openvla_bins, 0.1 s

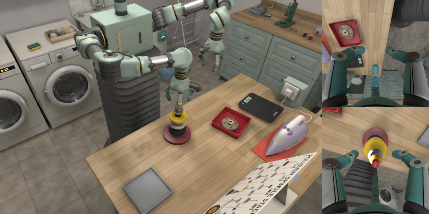R 85 -22 1075, 0 74 68, -89 31 -34, 88, tips 0 -52 147, 45 26 147, -45 26 147. L 257 -214 1177, 0 73 68, -95 -22 23, 56, tips 0 35 147, 31 -18 146, -31 -18 147. Base. Camera 941, 0 -73 -68

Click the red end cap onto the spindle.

123 122 121 128 128 128 158 128 128 128 128 128 128 128 128 128 128 128 128 128 128 128 100 128 128 128 128 128 128 128 128 128 128 128 128
